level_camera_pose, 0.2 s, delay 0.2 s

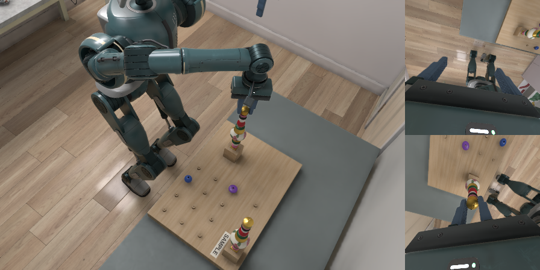R 191 815 663, -1 100 0, -100 -1 2, 25. L 265 662 985, 0 100 0, -57 0 -82, 110. Base. Camera 1118, 6 82 57, 100 -7 0
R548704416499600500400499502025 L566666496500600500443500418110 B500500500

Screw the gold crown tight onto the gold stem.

R548704416500600501434500576000 L566665496
